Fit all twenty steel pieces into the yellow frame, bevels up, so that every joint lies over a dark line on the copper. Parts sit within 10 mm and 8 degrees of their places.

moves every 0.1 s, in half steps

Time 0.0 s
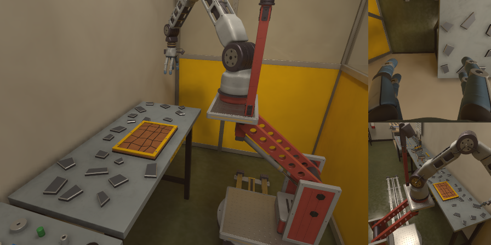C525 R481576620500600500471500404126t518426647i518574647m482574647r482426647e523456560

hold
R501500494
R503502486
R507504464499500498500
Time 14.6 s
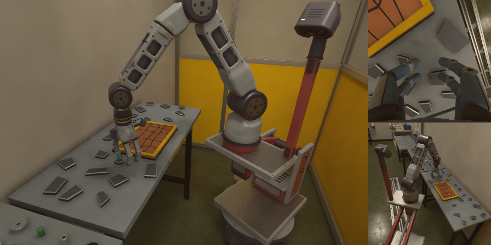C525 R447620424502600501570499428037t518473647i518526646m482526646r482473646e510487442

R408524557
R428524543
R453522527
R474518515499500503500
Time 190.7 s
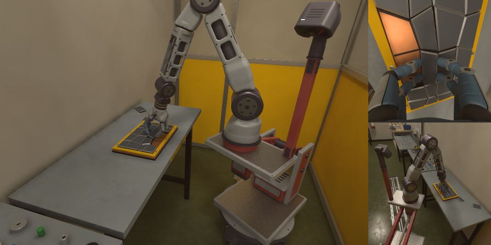C525 R467626487476597510409474532027t518479646i518522646m482522646r482478646e520480472

Ri500501500m500501500r500499500
hold
Rt500498501i500501500m500501500r500499500
R498500501t500497501m500502500r500498500
Ri500502500
Rt500496501
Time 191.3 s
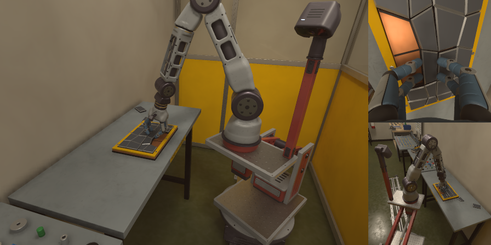C525 R467626486476597510409474532029t518478645i518523646m482523646r482476646e520480472

hold
Rt500495501
hold
Rt500494501
Ri500502500
Rt500494501
Rt500494501
R501496502i500502501
R501488502
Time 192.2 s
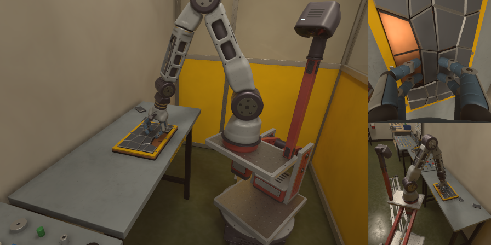C525 R467626487476597510409474532036t518473646i518525646m482524646r482476646e520480472

R497476507500498500500t500491501i500504500m500504500r500496500
R493468515500496500500t500493500i500507500m500509500r500491500
R489470530499492498500t500492500i500510500m500512500r500488500
R484480547499486496500t500496500
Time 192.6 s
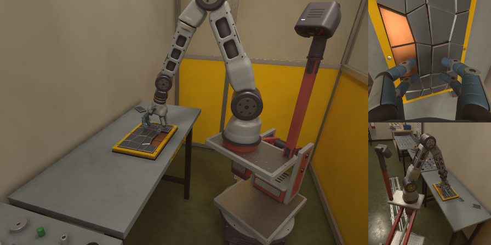C525 R466620489476597510408474529050t518465646i518531646m482531646r482469646e525477473

R477488562498482494500i500505500
R472494575498476494500i500503500
R464496598499470491500
R457500617499464491500m500501501r500499501
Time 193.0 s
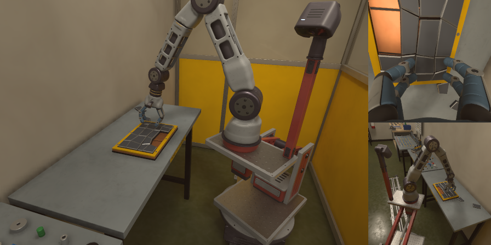C525 R459619508480598504403480512057t518464646i518536646m482536646r482464646e522480481

R455500624500464490500
R456500623500462490500
R455500621502462489500
R453502622503464491500
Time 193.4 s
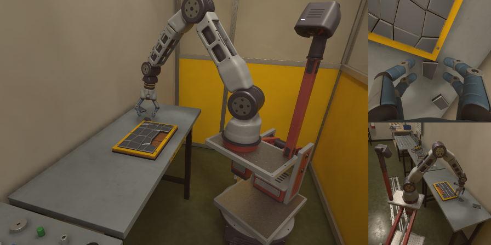C525 R450619533487599499402487485057t518464646i518537646m482537647r482463647e514488496

R453502622503464491500
R455500621503464491500
R455500621503464491500
R456506618504464492500
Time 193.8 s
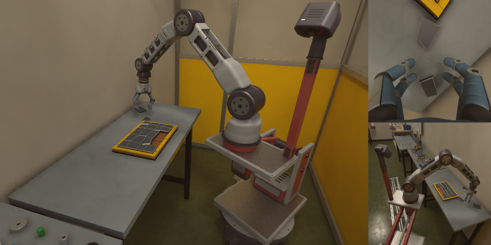C525 R441619558494600497408494460057t518464646i518537646m482537647r482463647e506501509

R456516616506464491500
R461522602505470494500
R468524583505476494500
R479522558505484497500
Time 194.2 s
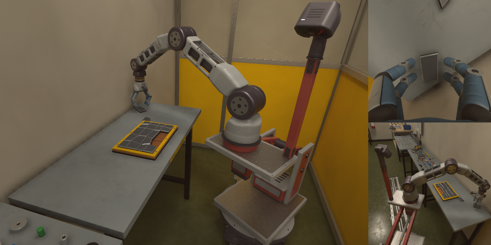C525 R434623578500600499418500442057t518464646i518537646m482537647r482463647e498518521

R486520532503490498500
R495516513
R498516504500498500500
R498510501
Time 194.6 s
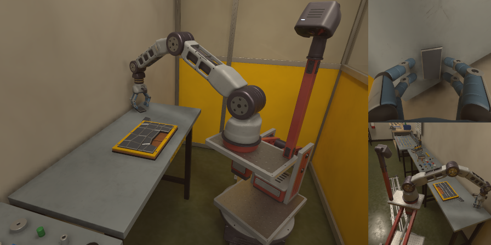C525 R433626580501600500420500440057t518464646i518537646m482537647r482463647e496524524

R499506498
R500502500
R500502500
hold
hold
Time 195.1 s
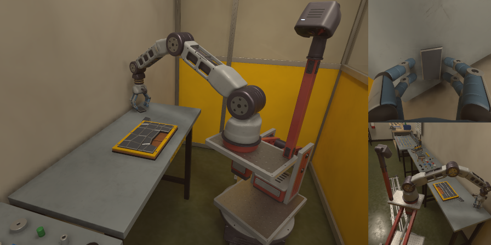C525 R432627580500600500420500440057t518464646i518537646m482537647r482463647e496525524

hold
R498504497
R494508495
R494514495
R498518497
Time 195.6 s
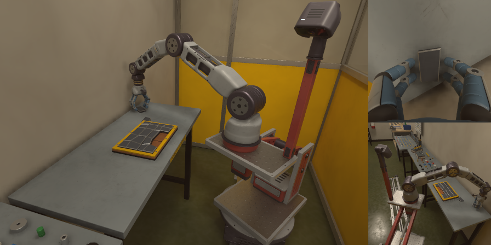C525 R431629580500600500420500440057t518464646i518537646m482537647r482463647e495526524

R500522500
R500520500
R500512500
hold
Rt500503500i500497500m500497500r500504500
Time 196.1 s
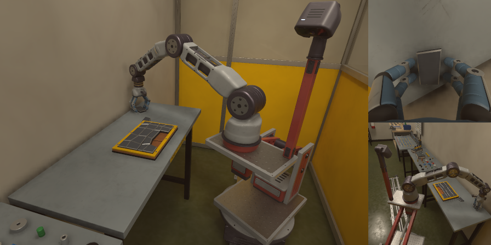C525 R431631580500600500420500440057t518464646i518537646m482537647r482463647e495527524

Rt500507500i500493500m500493500r500507500
Rt500510500i500490500m500490500r500511500
Rt500501500i500497500m500496500r500504500
Rt500505499i500491498m500491498r500509498
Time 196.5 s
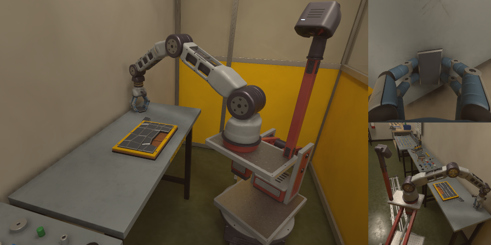C525 R431631580500600500420500440045t518470646i518532646m482531647r482469647e495527524

Rt500510497i500483496m500485496r500515496
Rt500514496i500479494m500480494r500521494
Ri500480495
Rr500519495
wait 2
R503494501
R502480499
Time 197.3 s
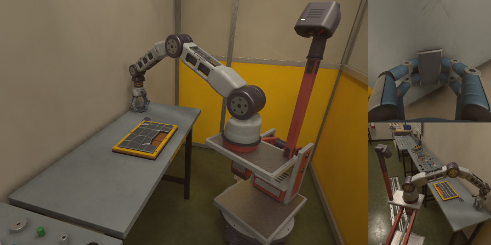C525 R432631580500600500420500440042t518471646i518529645m482528645r482471646e495527524

R504462492500502500500
R508450480501504502500
R521446454498512501500
R535452427498520501500
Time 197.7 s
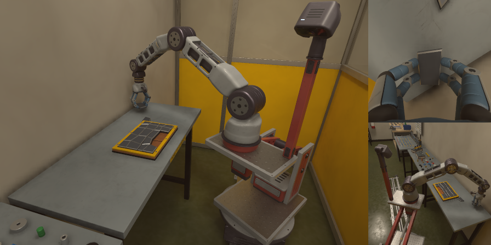C525 R435622573500600499417499445042t518471646i518529646m482528645r482471646e498518520

R546468405498528501500
R549482395497530502500
R551492391496530501500
R552494393497530502500
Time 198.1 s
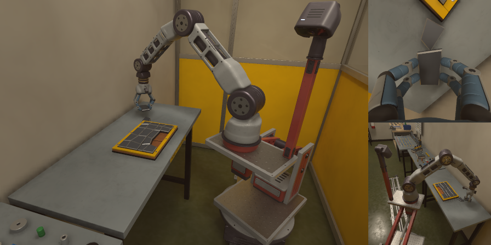C525 R445619552498600498407498463042t518471646i518529646m482528645r482471646e505502509

R551498391497530502500
R551498391497532502500
R551498391497530502500
R553496390497530502500
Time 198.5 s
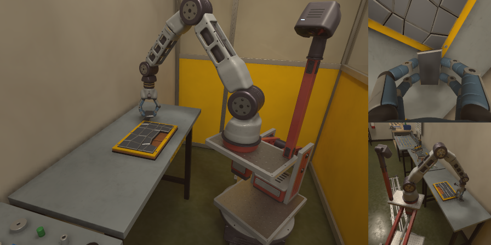C525 R454619532496600498402495482042t518471646i518529646m482528645r482471646e513490497

R551496391495530503500
R551498391497530502500
R551498391497530502500
R551498391497530502500
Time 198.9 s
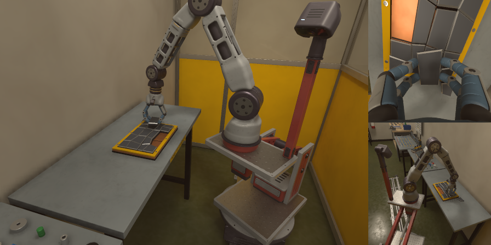C525 R464619509493600498400493504042t518471646i518529646m482528645r482471646e520482485

R551498394498530504500
R548498401498528504500
R541498418497522502500
R528498439498516501500
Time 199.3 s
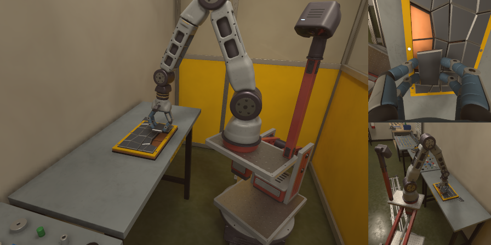C525 R475619488490599498403491524042t518471646i518529646m482528645r482471646e527477475

R517504461498510501500
R509512482498506501500
R504516495
R501516497
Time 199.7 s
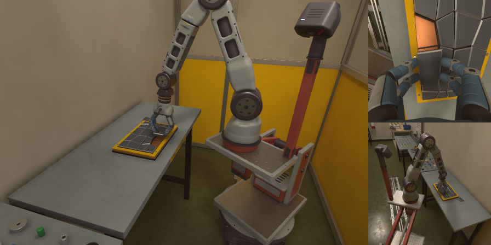C525 R476622484489599498405490528042t518471646i518529646m482528645r482471646e527477473

R500512500
R498510501
R500506500
R500504500
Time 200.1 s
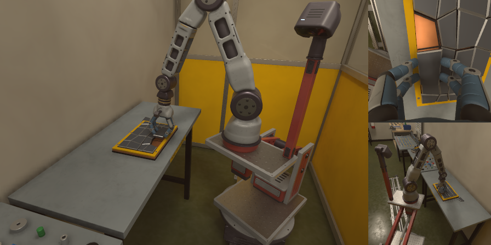C525 R476624484489599498405490528042t518471646i518529646m482528645r482471646e525478474

hold
hold
hold
R500500500
R500502500499502498500
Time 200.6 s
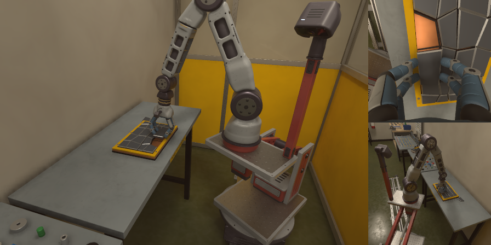C525 R476624484489599498405490528042t518471646i518529646m482528645r482471646e524478474

R500502500
R500502500
hold
hold
hold
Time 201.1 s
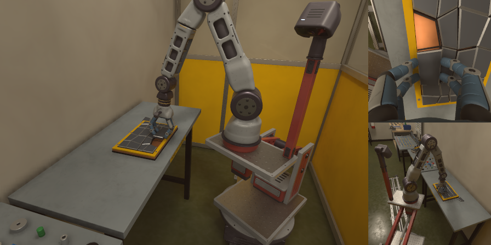C525 R476625484490599498405491529042t518471646i518529646m482528645r482471646e523478474

hold
R500500500t500510498i500485497m500487497r500514497
Rt500503499i500495499m500496499r500505499
Rt500499500i500501500m500501500r500499500
hold
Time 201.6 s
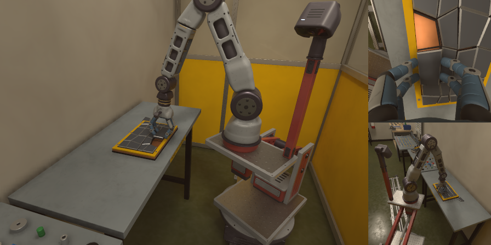C525 R476625484490599498405491529044t518470646i518530646m482529645r482470646e523478474

Ri500501500m500501500r500499500
Rt500497500i500503500m500504500r500497500
Ri500503501m500505501r500497501
Rr500497501
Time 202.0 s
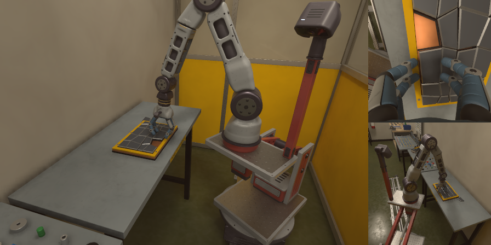C525 R476625484490599498405491529048t518468646i518532646m482531646r482469646e523478474

hold
Rt500499501i500501500r500497501
hold
Rr500497500
Rr500496500
R500500500
R500492500
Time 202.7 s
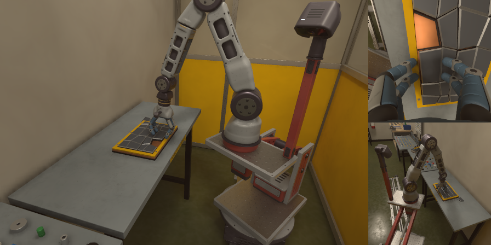C525 R476625484490599498405491529051t518466647i518534646m482533646r482466646e523478474

R500482500t500499500i500501500m500501500r500496501
R498472504500506500500t500498500i500502500m500502500r500498500
R495470511500514500500r500499500
R489478522500534500500t500498500m500502500
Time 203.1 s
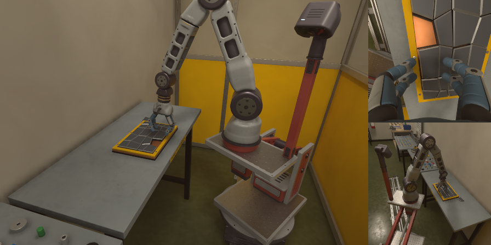C525 R476620485490599498406491533054t518465647i518535646m482535646r482463646e528476473

R481490533501552497500i500501500
R476498543501568497500
R475500549501574497500
R475500549499578498500
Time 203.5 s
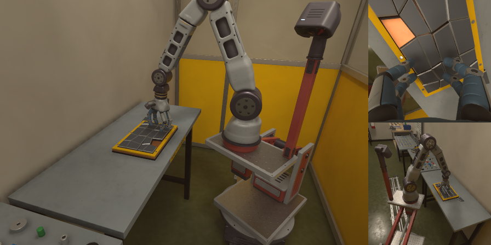C525 R472619493492600502429493570056t518464647i518536646m482536646r482463646e526477476

R473500548499578498500
R474500550499580498500
R474500550499580498500
R475500549499578498500
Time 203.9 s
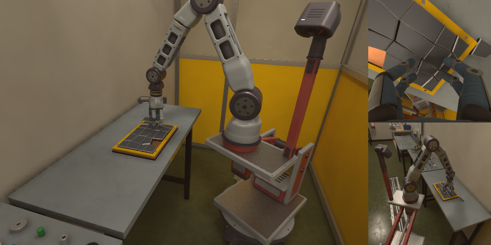C525 R466619504496600505477494597056t518464647i518536646m482536646r482463646e521480480

R475500549497578499500
R474500550497578499500
R474500550497578499500
R474500550497578499500
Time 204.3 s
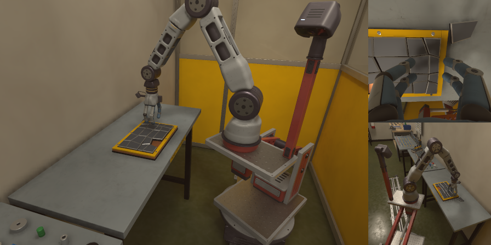C525 R461619514499600504532496595056t518464647i518536646m482536646r482463646e517484486

R475500549497578499500
R474500550498578501500
R474500550498578501500
R474500550498578501500
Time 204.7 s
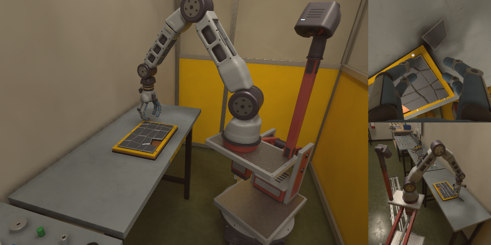C525 R456619524501600502577498564056t518464647i518536646m482536646r482463646e513488491

R475502549498578501500
R475510549499576503500
R478520545499572503500
R482526537499560503500
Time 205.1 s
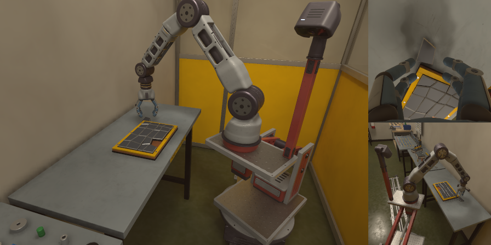C525 R451621534501600501599499515056t518464647i518536646m482536646r482463646e509493498

R486524529499544503500
R493520517500526500500
R496518508500514500500
R498516501
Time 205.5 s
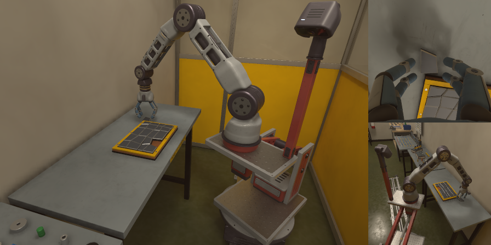C525 R449625538500600500600500493056t518464647i518536646m482536646r482463646e506497501

R498512501
R500508500
hold
hold
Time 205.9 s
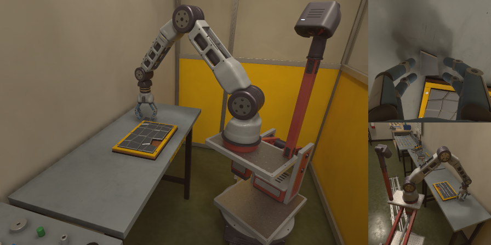C525 R449627538500600500600500492056t518464647i518536646m482536646r482463646e505498502

hold
R499512498
R498524497
R499530496
R501524497
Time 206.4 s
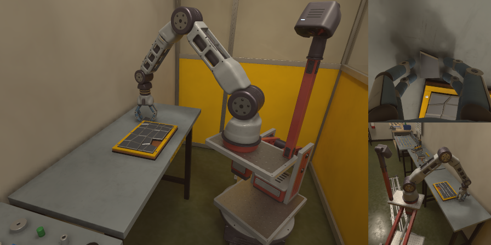C525 R449631537500600500600500492056t518464647i518536646m482536646r482463646e503500502

R500514500
Rt500502500i500498500m500499500r500502500
Rt500505500i500495501m500495501r500505501
Rt500509500i500491501m500491501r500508501
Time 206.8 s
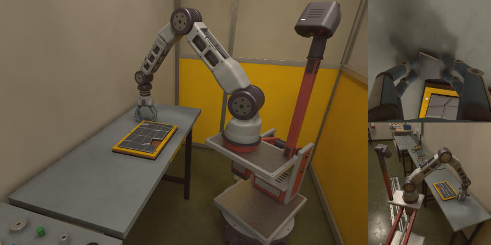C525 R449631537500600500600500492055t518465647i518536646m482536646r482464646e503500503

Rt500510500i500488501m500488501r500512501
Rt500505500i500488500m500488500r500512500
Rt500505500i500494500m500495500r500507500
Rt500499500i500499500m500499500r500500499
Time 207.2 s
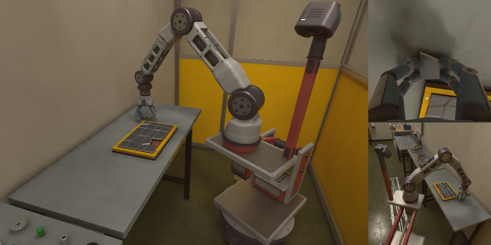C525 R449631538500600500600500492038t518473647i518527647m482530647r482470647e503500503

Rt500506498i500492498m500491498r500509498
Rt500511497i500485496m500484496r500516496
Rt500515495i500480493m500478494r500522494
Ri500480494
hold
Rt500513496
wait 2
R502496499
R501482497500498500500
R501464494500494500500
